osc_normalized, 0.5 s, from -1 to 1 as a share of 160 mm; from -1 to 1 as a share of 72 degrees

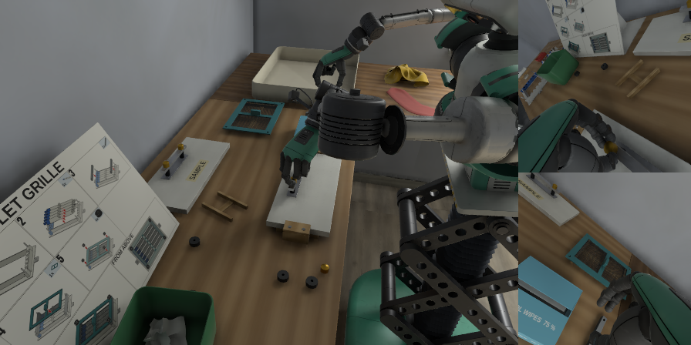R 411 -342 155, 0 -1 -100, 100 0 0, 34, tips 14 23 124, 24 71 126, 7 72 126, -10 40 66, -21 39 60. L 445 88 78, -1 0 -100, -51 -86 0, 11, tips 15 -31 124, 24 -57 126, 6 -57 125, -10 -41 66, -21 -39 59. Camera 334 862 638, 21 -79 -57, -97 -25 0

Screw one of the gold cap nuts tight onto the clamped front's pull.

[0.000, 0.000, 0.000, 0.000, 0.000, 0.000, 0.29, 0.000, 0.000, 0.000, 0.000, 0.000, 0.000, 0.000, 0.000, 0.000, 0.000, 0.000, 0.000, 0.000, 0.000, 0.000, 0.006, 0.001, -0.006, 0.000, 0.000, -0.331, 1.00, 0.008, -0.050, -0.017, -0.005, 0.036, -0.016, -0.001, 0.021, -0.010, 0.000, 0.001, -0.028, -0.001, 0.000, -0.019]
